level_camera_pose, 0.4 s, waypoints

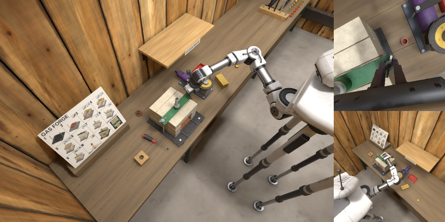R 136 1054 807, -15 97 21, 79 -1 61, 19. Base. Camera 1252, -1 85 53, 100 1 0
R534763452485597521579499561019 B500500500

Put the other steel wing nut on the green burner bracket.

R534763452485597521579499562056
